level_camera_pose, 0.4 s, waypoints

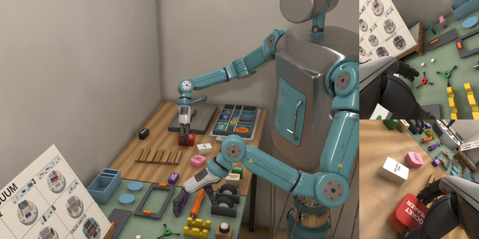R 3 856 1623, 0 100 0, -18 0 -98, 55, tips 15 12 124, 24 82 125, 7 82 125. L 26 762 992, 0 100 0, 98 0 21, 96, tips 15 12 123, 21 -106 124, 4 -106 125. Base. Camera 1668, -1 43 90, 100 3 0
R501714656500600500482500402055t500500500i500500500m500500500 L506690498500600500598500521096t500500500i500500500m500500500 B500500500

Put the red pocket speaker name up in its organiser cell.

R501708656500600500483500402040t501511499i500494500m500496499
